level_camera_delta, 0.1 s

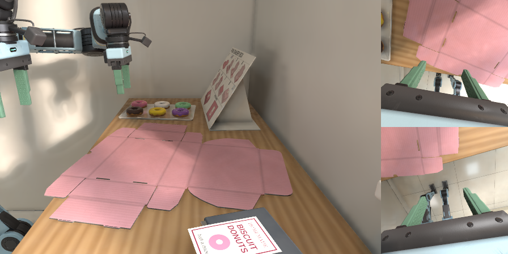R -354 153 531, -1 100 0, -1 0 -100, 78. L -208 187 856, 5 100 -1, -1 -1 -100, 77. Base. Camera 368, 0 35 94, 100 0 0

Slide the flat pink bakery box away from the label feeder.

R550523487500504499491 L538517521499504492491
